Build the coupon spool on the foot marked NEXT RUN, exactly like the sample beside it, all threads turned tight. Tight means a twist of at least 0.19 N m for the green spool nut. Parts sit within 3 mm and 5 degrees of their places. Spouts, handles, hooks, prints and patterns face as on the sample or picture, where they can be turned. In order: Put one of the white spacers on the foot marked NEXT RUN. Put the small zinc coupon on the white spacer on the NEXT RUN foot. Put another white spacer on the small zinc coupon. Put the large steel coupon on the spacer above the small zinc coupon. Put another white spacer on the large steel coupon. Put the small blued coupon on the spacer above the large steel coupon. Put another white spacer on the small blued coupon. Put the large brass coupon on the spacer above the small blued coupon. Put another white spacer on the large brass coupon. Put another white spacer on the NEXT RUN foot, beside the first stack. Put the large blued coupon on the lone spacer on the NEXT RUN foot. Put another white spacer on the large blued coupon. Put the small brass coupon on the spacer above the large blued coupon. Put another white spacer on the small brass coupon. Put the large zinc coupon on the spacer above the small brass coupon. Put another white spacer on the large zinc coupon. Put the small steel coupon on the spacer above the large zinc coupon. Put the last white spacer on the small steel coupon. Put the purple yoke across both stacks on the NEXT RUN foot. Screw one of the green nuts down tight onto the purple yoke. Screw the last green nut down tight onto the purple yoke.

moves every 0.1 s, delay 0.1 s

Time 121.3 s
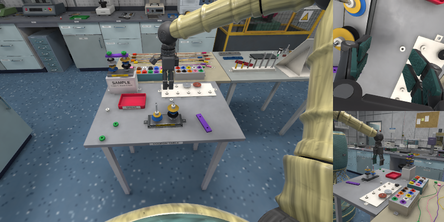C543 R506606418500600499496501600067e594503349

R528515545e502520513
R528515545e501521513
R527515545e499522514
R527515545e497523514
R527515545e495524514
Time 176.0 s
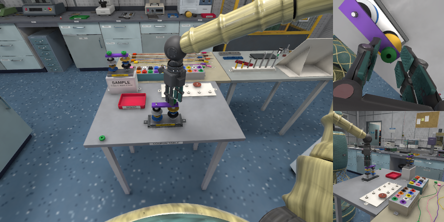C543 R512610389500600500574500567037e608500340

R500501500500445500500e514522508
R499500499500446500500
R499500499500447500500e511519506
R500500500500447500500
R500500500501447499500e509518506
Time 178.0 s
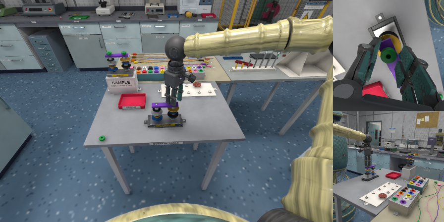C543 R512611389500600500438499422037e623530349

hold
hold
hold
R500500500500504499500
R500500500500522499496e498497500
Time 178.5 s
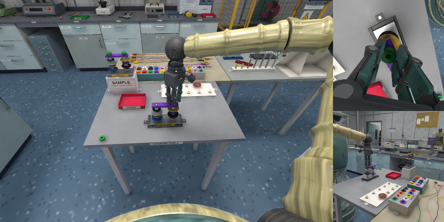C543 R512611389499600500438499422023e623530349

R500500500500542500500
R500500500500551500500e497490497
R500500500500553500500
R500500500500553500500e497487496
R500500501500553500500
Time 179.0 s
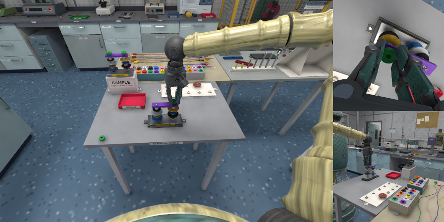C543 R512611389500600500400500490023e621526348

R500500501500554501500e496488496
R500500501500553501500
R500500501500553501500e495487496
R500500500500553500500
R500500500500554500500e494485495
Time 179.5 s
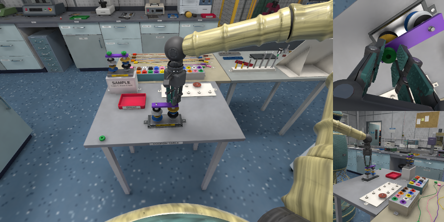C543 R511611389500600500438500578023e618519347

R500500500500553500500
R500500500500553500500e492484494
R500500500500553500500
R500500500500553500500e490481493
R500500500500555500500
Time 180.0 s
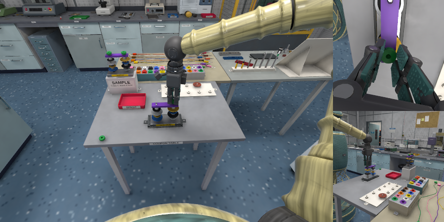C543 R511611389500600500531500595023e614510344

R500500500500556501500e487479492
R500500500500556501500
R500500500500555500500e483478491
R500500500500555500500
R500500500500556501500e479475488
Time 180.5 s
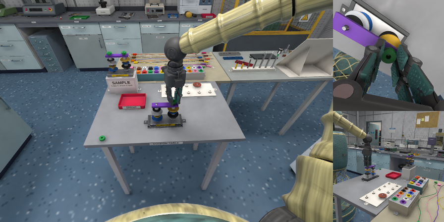C543 R512611389500600500598500521023e606498339

R500500500500555500500e476475488
R499500500500555500500
R499500500500556501500e470473486
R499500500500556501500
R499500500500555500500e465475485
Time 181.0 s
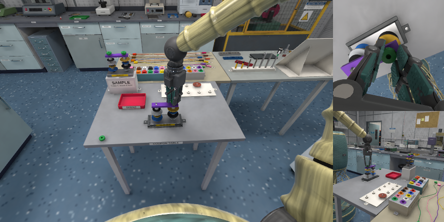C543 R512611389500600500568500426023e591484333

R499500500500547500515
R499500500500526500500
hold
hold
R501500500501491500500
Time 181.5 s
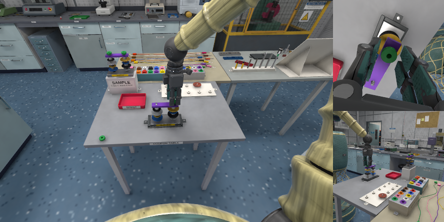C543 R512611389500600499520499402038e579475327

R500500499501470500500e523513509
R500500499500452499500e536523515
R501500501500445499500
R500500501500444500500e534528516
R498499499500445500500e533529515
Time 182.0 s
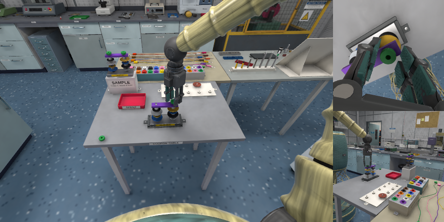C543 R512611389500600500579500439038e590483332

R500500499500445500500
R501501500500445499500e525527513
R500500500500445499500
R499500500500445500500e520526511
R499500500500444500500
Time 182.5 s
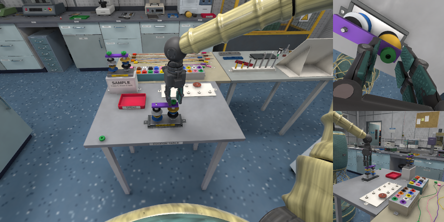C543 R512611389500600500593500537038e605498339

R500500500500444500500e517524509
R500500500500445500500
R500500500501446500500e513521507
R500500500501447500500
R500500499500447499500e511519506
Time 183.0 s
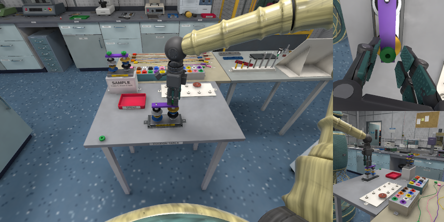C543 R512611389500600500516500599038e614510343

R499500500500447499500
R499500500500447500500e509517505
R499500499500446500500
R500500499500447500500e507516505
R500500500501448499500
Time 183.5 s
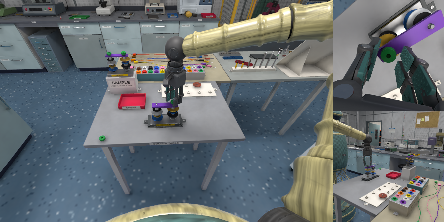C543 R511611389500600500426500567038e618519346

R500500500501447500500e506515504
R500500499500447500500
R500500500500447500500e504514504
R499500500500447499500
R499500500500447499500e503512504
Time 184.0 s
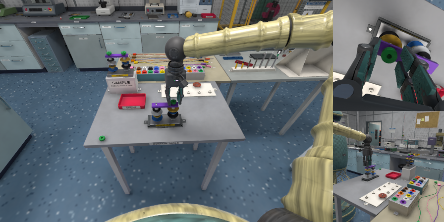C543 R512611389500600500403500475038e622526348

R499499500500447500500
R500500500500461500500
R500500499500482500500
hold
hold
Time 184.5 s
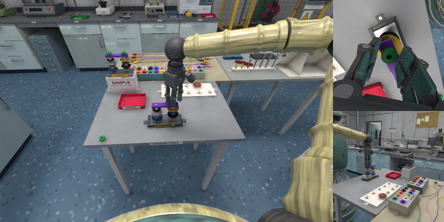C543 R512611389500600500439500421038e623530350

R500500500500501500482
hold
hold
hold
hold
R500500500500513500494e500500500
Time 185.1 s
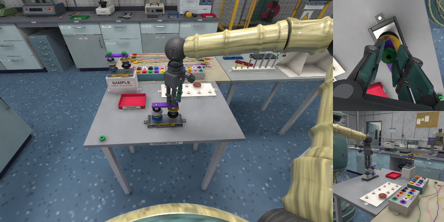C543 R512611389500600499438499422024e623530350

R500500500500535500500
R500500500500549500500e497490497
R500500501500553500500e497491497
R500500501500553500500
R500500501500553500500e496488497
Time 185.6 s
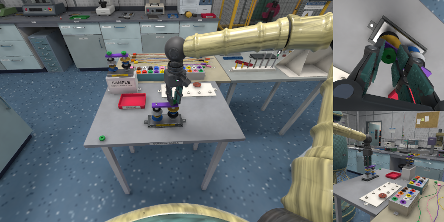C543 R512611389500600500404500474024e622527349

R500500501500553500500
R500500501500553501500e496487496
R500500501500553501500
R500500501500553500500e496486495
R500500501500554500500
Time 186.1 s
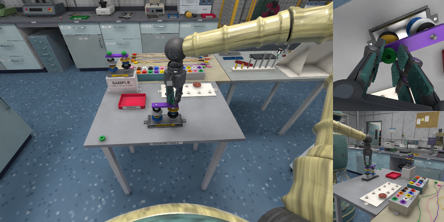C543 R511612389500600499425500566024e619520347

R500500501500553500500e494485495
R500500501500553500500
R501500500500553500500e492483494
R501500500500553500500
R501500500500552500500e489482493
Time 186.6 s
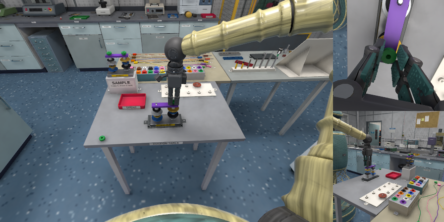C543 R511612389500600500515500599024e615512344

R500500500500553500500
R500500500500555500500e486480493
R500500500500555500500
R500500500500556501500e483477490
R500500500500556501500
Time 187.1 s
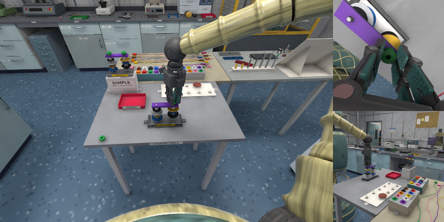C543 R511611389500600500591499542024e607500340

R500500500500556501500e479475489
R500500500500555501500
R500500500500555501500e474475487
R499500499500556501500
R499500499500556501500e468474485
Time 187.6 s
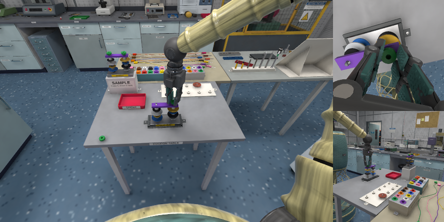C543 R512612389501600500582499443024e595487334

R499500499500555500514e466475485
R499500500501537500500
R499500500501515500500
hold
R501500500500498500500
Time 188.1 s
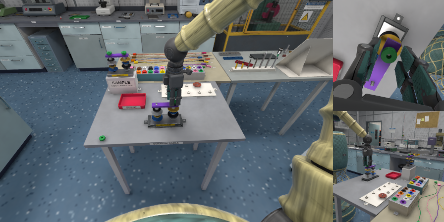C543 R512611389500600500520500402038e581477328

R499499499500481500500e515509506
R499499499500459500500
R501500500500447499500e535526516
R501501501500444499500
R499500500500444500500e532529515
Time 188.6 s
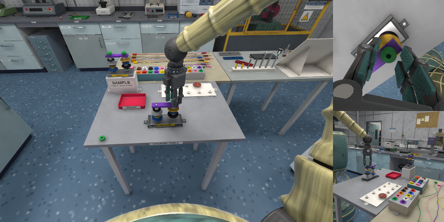C543 R512611389500600500565500424038e591483332

R499499500500444500500e530529514
R500500500500445500500e526528513
R500501500500445500500e522526511
R500500500500445499500e520525510
R500500500501445499500
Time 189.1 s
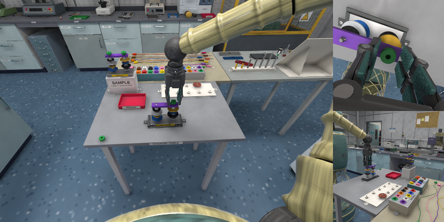C543 R511611389500600500598500518038e605498339

R500500500501445500500e515523509
R500500499500446500500
R500500499500447500500e512522508
R499500500500447500500
R499500500500447499500e509519507
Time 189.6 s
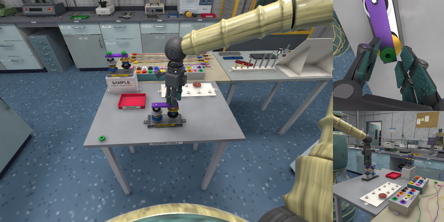C543 R512611389500600500537500593038e614510343

R500500500500447499500
R500500499500448500500e509517505
R500500499500447500500
R500500500501447500500e507516505
R499500500500447500500
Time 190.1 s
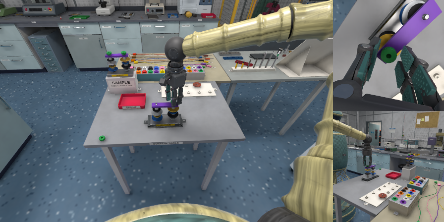C543 R512611389500600500443500582038e618519346

R499500500500446500500e505515504
R500500500500446499500
R500500500501447500500e505513503
R499500499500448500500
R500500499500447499500e504513504
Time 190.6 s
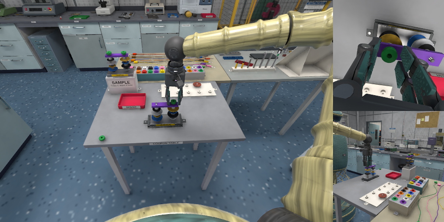C543 R512611389500600500400500497038e621526348

R499499500501447500500
R500500500500451500500e504512503
R500500500500469500500
hold
hold
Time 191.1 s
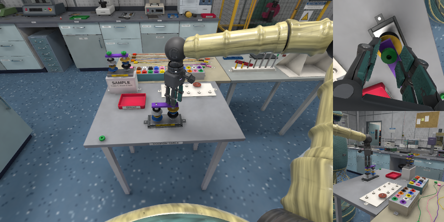C543 R512612389500600500437500422038e623532350

R499499499500500500500
hold
R500500500500500500483
hold
hold
R500499500500500499493
